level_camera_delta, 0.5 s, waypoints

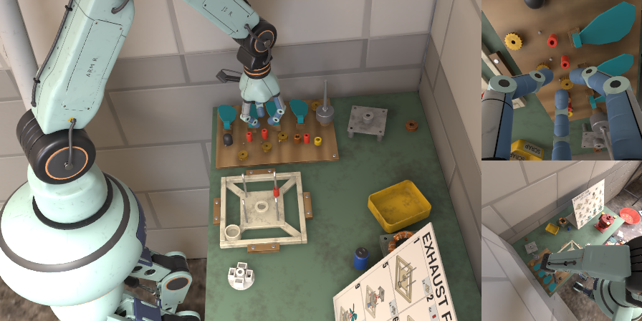R -46 958 929, 0 100 0, 75 0 66, 23, tips 0 -20 146, 17 10 147, -17 10 146. Base. Camera 1035, -8 77 64, 99 10 0

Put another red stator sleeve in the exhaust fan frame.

R500518507501504500500t500500500i500500500m500500500 B500500500
